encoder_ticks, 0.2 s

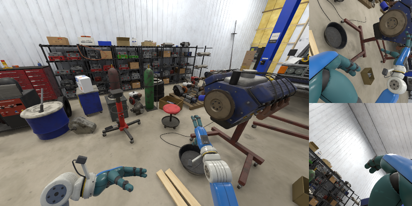R joints -2 3 -1 128 -2 -27 4, 590 -218 1145, 88 0 -47, 47 0 88, 96, tips 15 -27 114, 21 121 115, 4 122 116. L joints -10 10 5 142 80 -87 83, 342 56 1150, -23 -97 12, -72 25 64, 96, tips 15 12 123, 21 -106 124, 4 -106 125. Torso joints 725. Base. Head 0 27. Camera 145 -3 1545, 89 0 -46, 0 -100 0
2028,2080,2039,3500,2025,1741,2098,96,15,-27,114,21,121,115,4,122,116,1936,2167,2102,3663,2953,1055,2998,96,15,12,123,21,-106,124,4,-106,125,725,0,0,2048,2048,2355

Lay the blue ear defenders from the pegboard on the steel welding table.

2027,2080,2038,3502,2025,1740,2098,96,15,-28,114,22,120,115,4,122,115,1934,2167,2103,3664,2955,1055,2997,96,15,12,123,21,-106,124,4,-106,125,725,34,51,2105,2048,2356
